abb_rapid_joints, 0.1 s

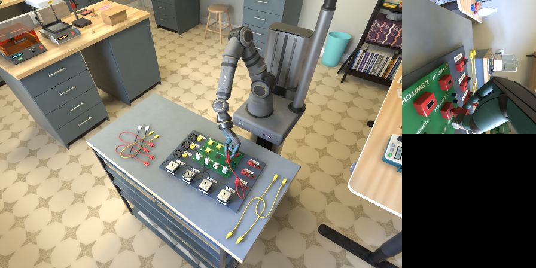R joints -97 -27 -103 133 -125 -27 14, 447 58 914, 62 6 -78, -4 100 4, 4, tips 14 28 104, 13 50 105, 6 37 54. Torso joints 508. Base. Camera 1011 396 1758, -51 -45 -73, -61 79 -5
MoveAbsJ [-96.7,-27.2,-103.5,133.4,-125.1,-26.7,13.8], vmax, fine, tool0;
g_MoveTo 3.7;
Set_thumb [13.8,27.5,104.2];
Set_index [13.1,50.2,105.3];
Set_middle [5.8,37.5,54.0];
Set_torso [508.3];
Set_base [0.0,0.0,0.0];

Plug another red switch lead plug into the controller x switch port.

MoveAbsJ [-97.4,-27.9,-104.3,133.3,-125.3,-26.2,13.4], vmax, fine, tool0;
g_MoveTo 0.0;
Set_thumb [14.5,33.9,102.3];
Set_index [14.1,43.9,103.4];
Set_middle [5.8,37.5,54.2];
Set_base [0.0,0.2,0.0];
